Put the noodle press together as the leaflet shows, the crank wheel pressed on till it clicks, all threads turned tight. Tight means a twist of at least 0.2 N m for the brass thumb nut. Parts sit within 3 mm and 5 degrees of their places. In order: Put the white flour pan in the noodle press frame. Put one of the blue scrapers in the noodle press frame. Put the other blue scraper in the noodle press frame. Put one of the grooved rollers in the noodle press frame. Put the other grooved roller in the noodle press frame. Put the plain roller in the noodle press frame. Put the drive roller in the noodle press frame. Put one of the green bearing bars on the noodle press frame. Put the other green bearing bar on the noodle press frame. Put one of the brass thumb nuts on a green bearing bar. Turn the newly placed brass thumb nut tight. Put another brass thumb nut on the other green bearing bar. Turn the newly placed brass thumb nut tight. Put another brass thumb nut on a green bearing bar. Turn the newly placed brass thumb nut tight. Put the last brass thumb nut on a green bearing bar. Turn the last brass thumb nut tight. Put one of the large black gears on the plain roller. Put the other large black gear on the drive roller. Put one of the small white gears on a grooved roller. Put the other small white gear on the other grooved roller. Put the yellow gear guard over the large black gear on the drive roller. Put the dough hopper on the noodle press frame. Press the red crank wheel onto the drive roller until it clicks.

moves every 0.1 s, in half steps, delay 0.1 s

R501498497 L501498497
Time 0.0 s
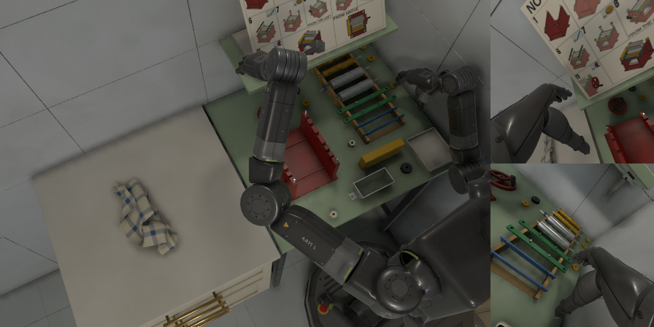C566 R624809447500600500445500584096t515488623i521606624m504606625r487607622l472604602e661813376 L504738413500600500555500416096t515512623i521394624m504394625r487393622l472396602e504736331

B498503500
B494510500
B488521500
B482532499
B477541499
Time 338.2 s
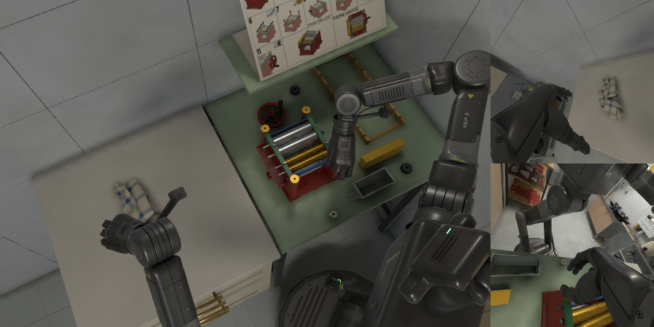C566 R562798378502600501493501400029t521527623i524570625m506571626r490540566l479539560e630723405 L433738310500600500589500455096t515512623i521394624m504394625r487393622l472396602e474737240

R481496491t493503500
R481498497t492499500
R480498504t493496501
R482500508t493493501
R484500513t494490502
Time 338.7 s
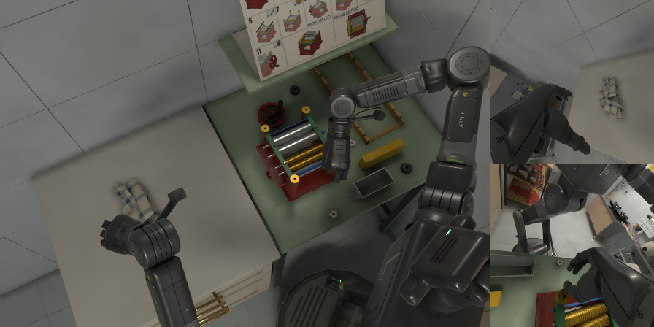C566 R558797377502600501493501400022t515534622i524570625m506571626r490540566l479539560e625719405 L433738310500600500589500455096t515512623i521394624m504394625r487393622l472396602e474737240

R490500517t495487502
R495500519t497485502
R504500520t500484502
R512500519t503485502
R516500513t506488502
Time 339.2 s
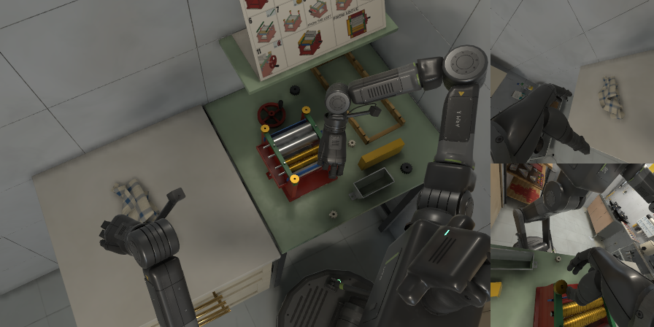C566 R556797382501600501494501400035t508521624i524570625m506571626r490540566l479539560e624719405 L432738310500600500589500455096t515512623i521394624m504394625r487393622l472396602e474737240

R520500507t508493501
R520498500t507499501
R517496495t503505500
R512496488t500508500
R511498485t499508499
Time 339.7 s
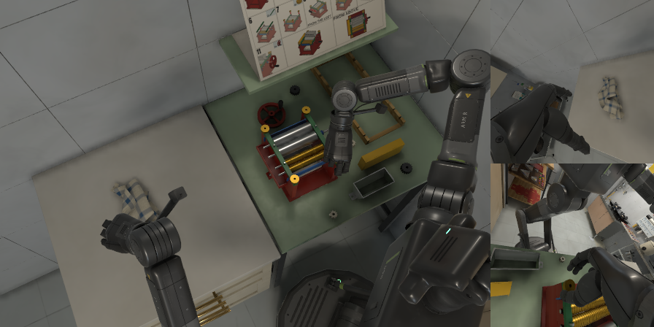C566 R561797383501600501494501400040t516516625i524570625m506571626r490540566l479539560e629723405 L433738310500600500589500455096t515512623i521394624m504394625r487393622l472396602e474737240

R508498482t499508499
R505498476t500510499
R502498473t500513498
R496498469t499515498
R487498473t497516498
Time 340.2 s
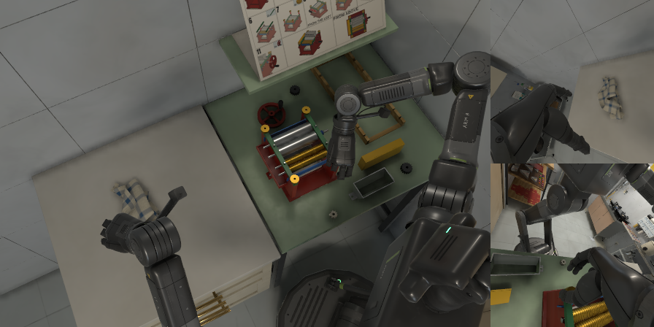C566 R562798379501600501493501400039t519517625i524570625m506571626r490540566l479539560e631725405 L433738311500600500589500455096t515512623i521394624m504394625r487393622l472396602e474737240

R478498479t495511498
R474498489t493507498
R475498497t497498500
R479498507t500493501
R484498513t501492502
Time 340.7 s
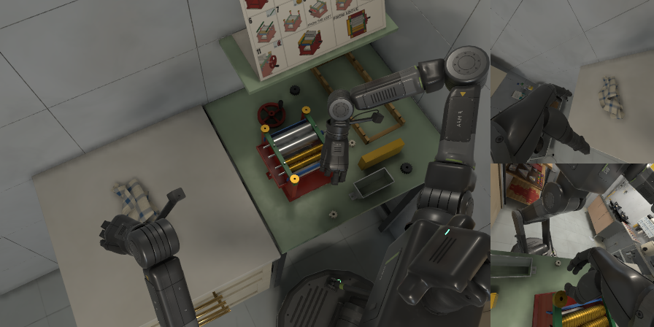C566 R557798376501600501494501400026t513530623i524570625m506571626r490540566l479539560e625719405 L432738310500600500589500455096t515512623i521394624m504394625r487393622l472396602e474737240

R492498518
R497498523t501494501
R505500528t501493501
R511500532t502491501
R519500531t503491501
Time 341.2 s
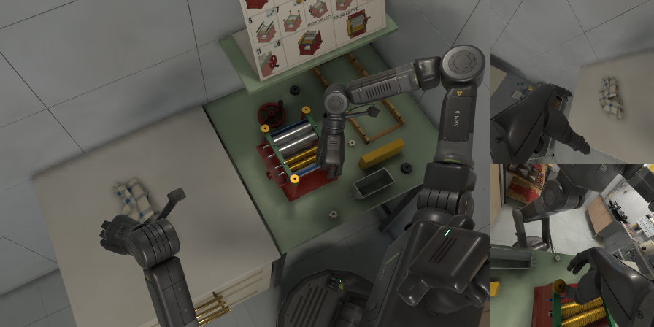C566 R555798381501600501494501400029t512526624i524570625m506571626r490540566l479539560e622719406 L432738310500600500589500455096t515512623i521394624m504394625r487393622l472396602e474737240

R528498525t505493501e527514497
R525498513t502499501
Rt500503500
Rt499504500
hold
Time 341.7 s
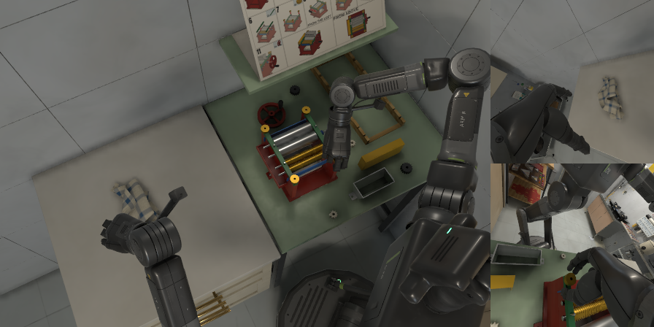C566 R559798386501600501494501400035t516521625i524570625m506571626r490540566l479539560e627722405 L433738310500600500589500455096t515512623i521394624m504394625r487393622l472396602e474737240

R501498497
hold
hold
hold
R502496495
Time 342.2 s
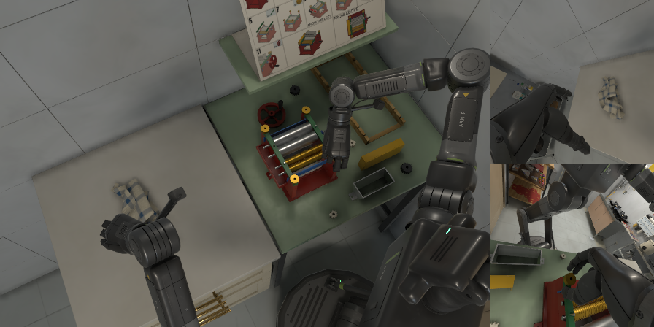C566 R560798386501600501494501400033t516522625i524570625m506571626r490540566l479539560e628722405 L433738310500600500589500455096t515512623i521394624m504394625r487393622l472396602e474737240

R511494489
R519494479
R520496470
R514498466
R508498466t499502499
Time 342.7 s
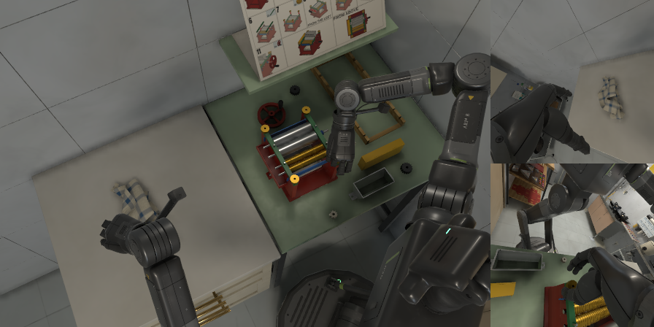C566 R562797382501600501494501400035t516521625i524570625m506571626r490540566l479539560e632726405 L433738310500600500589500455096t515512623i521394624m504394625r487393622l472396602e474737240

R500496470
R492496471t498505499
R485496474t498506499
R479498481
R474498489t496504499
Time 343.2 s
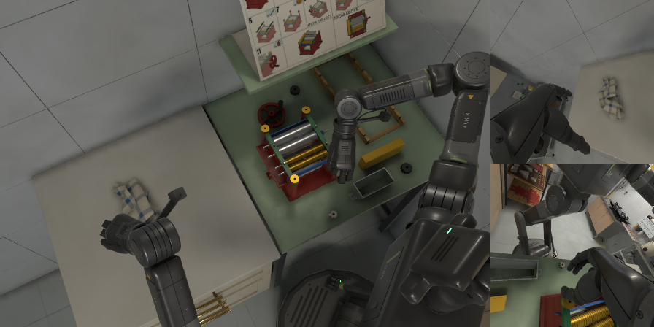C566 R562797376501600501493501400032t518524624i524570625m506571626r490540566l479539560e631725405 L433738310500600500589500455096t515512623i521394624m504394625r487393622l472396602e474737239

R474498500t496501500
R476498506t497499500
R481498512
R487498516t499497501
R493498520t500497501
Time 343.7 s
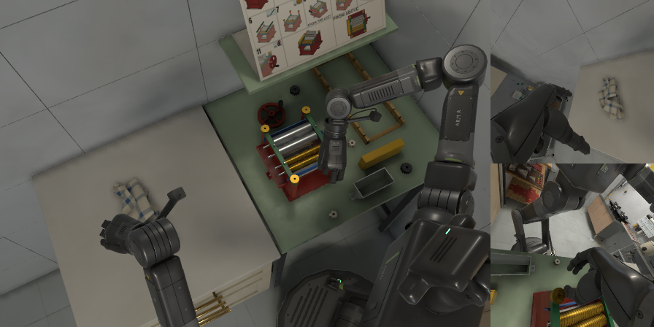C566 R556797377501600501494501400029t513527623i524570625m506571626r490540566l479539560e623719406 L432738310500600500589500455096t515512623i521394624m504394625r487393622l472396602e474737240

R501498523t501495501
R506498526t502496500
R512498528t503495501
R522498526t504495501
R528498521t504499500i500499500m500498499
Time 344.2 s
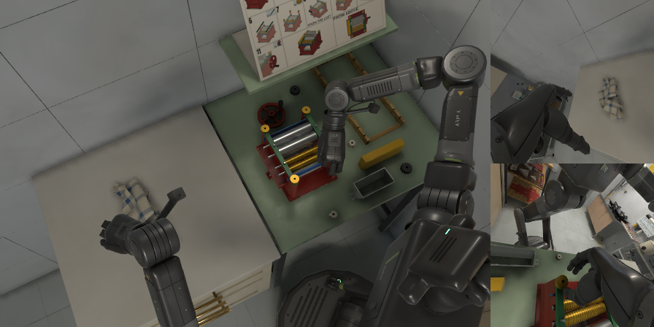C566 R556797384501600501494501400034t513522625i524570625m506571626r490540566l479539560e623719406 L432738310500600500589500455096t515512623i521394624m504394625r487393622l472396602e474737240

R522500510t501507499m500497499r500500499
Rt500503500m500499500r500501500
R501500497t500508499i500498500m500497500r500501499l500500499
Rt500499500i500500501m500501500r500500501l501500500
Rm500501500
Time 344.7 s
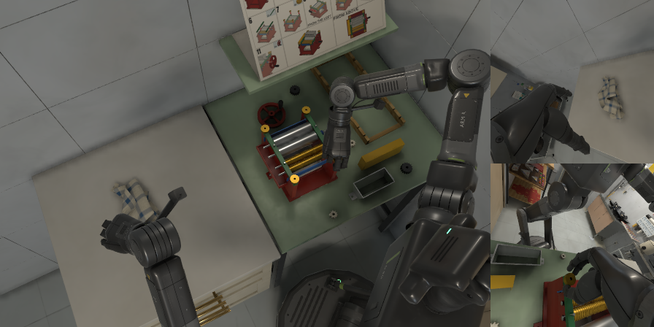C566 R559798386501600501494501400026t515527624i524569625m506568625r490541566l478539559e628723405 L433738310500600500589500455096t515512623i521394624m504394625r487393622l472396602e474737240

hold
hold
R503498497499500503500i500500499
Rt500502500i500495499m500498500r500500499
R501496497t500504500i500494499m500496500
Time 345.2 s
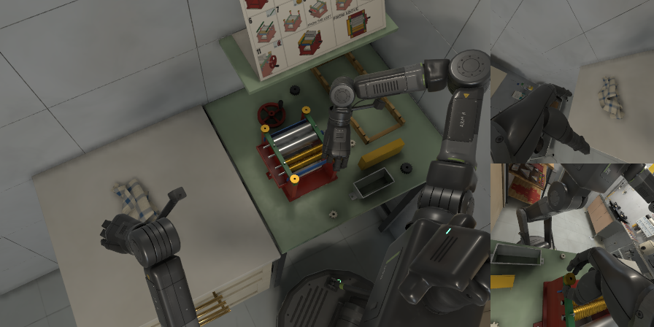C566 R559798386500600500493500400030t515524624i524569625m506569625r490540567l479539560e628723405 L433738310500600500589500455096t515512623i521394624m504394625r487393622l472396602e474737240

Rt500504500i500496500m500496500
Rt500504500i500496500m500496500
R501498497t500504500i500496500m500495500
Rt500499500i500501500m500499500
Rt501513496i499495498m500494497r500500499l500501499
Rt502526491i498488496m499489495r500500497l500500498
R502498499500502500500t502527490i498487496m499488495l500500497
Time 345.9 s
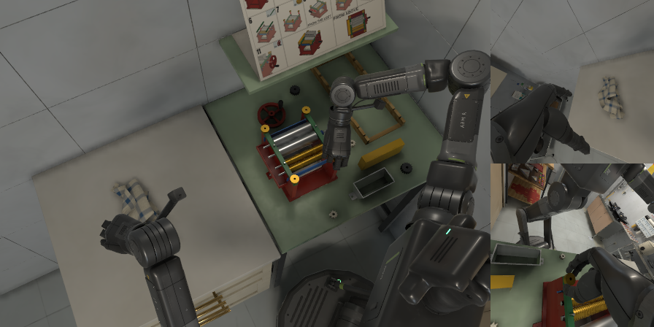C566 R559798386500600500494500400019t515530624i524563625m506565625r490540565l479539559e629724405 L433738310500600500589500455096t515512623i521394624m504394625r487393622l472396602e474737240

R501496497500516500500t502524491r500500497
R503496497500532500500m500487495r500500497l501501497
R502498495500540500500r500500497
R500498494500540500500r500500497l500501498e558656478
R500498494500542500500r500500497l500500498
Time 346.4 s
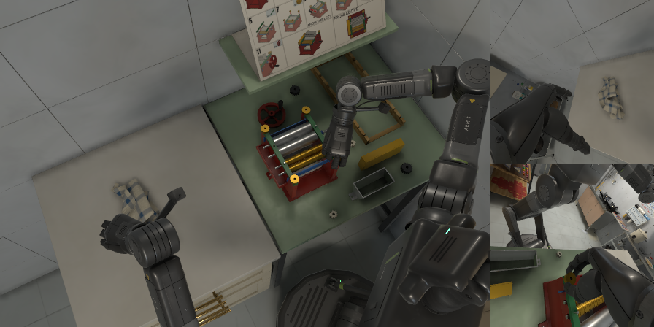C566 R560798386500600500473500404017t514531624i524562625m506564625r490540561l479540555e639743403 L433738310500600500589500455096t515512623i521394624m504394625r487393622l472396602e474737240

R500498496500544500500t504527489i497488495m500486494l500500498
R501498497502550499500t505531487i497486495m500485493r500501498l500501498
R501498497502554499500t504527489i498488496m500487494
R501498497500554500500l500501499
R501498497500552500500t503529488i498486495m499486493r499501499l500501499
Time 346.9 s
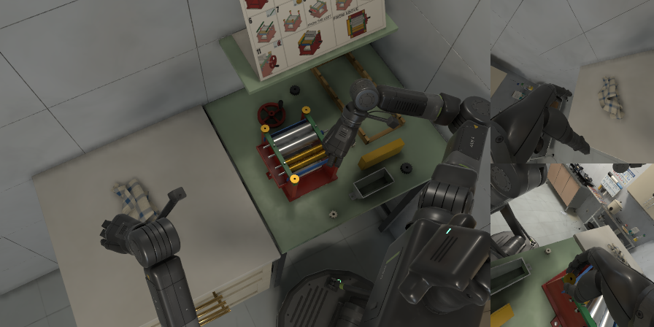C566 R559798386500600500441500420017t515531624i524562625m506564625r490541558l479541552e645763396 L433738310500600500589500455096t515512623i521394624m504394625r487393622l472396602e474737240

R500498496500548500500t504530487m499485493
R500498496500542500500t504532486i497485494m499484492r500501499
R500496496500536500500t504529488i497486495m500485494r500501499
R500496496502530499500t505530487m500485493r500502499
R500498496502518499500t504523491i497489496m500488495
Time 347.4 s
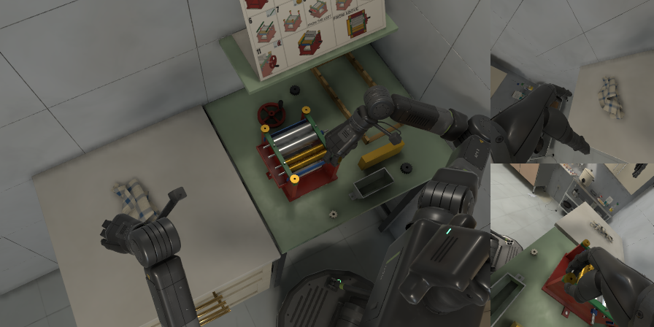C566 R560798386500600500414500448017t514531624i524561625m505564625r490542556l478542551e651772388 L433738310500600500589500455096t515512623i521394624m504394625r487393622l472396602e474737240

R501498497500508500500
hold
Rt505524491
hold
hold
